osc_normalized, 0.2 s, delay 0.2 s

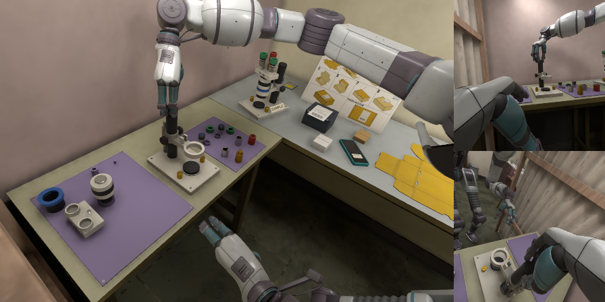R 770 -199 213, -1 0 -100, -33 94 0, 32, tips 21 31 154, 34 84 154, 9 83 154. L 458 18 30, 32 -60 -73, -89 9 -46, 119, tips 21 14 152, 30 -130 154, 6 -130 154. Base. Camera 402 366 636, 22 -72 -65, -91 -39 13

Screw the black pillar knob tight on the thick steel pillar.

[0.000, 0.000, 0.000, 0.000, 0.000, -0.007, 0.73, 0.002, 0.056, -0.012, -0.006, 0.003, -0.002, -0.003, -0.010, -0.007, 0.000, 0.000, 0.000, 0.000, 0.000, 0.000, -1.00, 0.000, 0.000, 0.000, 0.000, 0.000, 0.000, 0.000, 0.000, 0.000, 0.000, 0.000, 0.000]
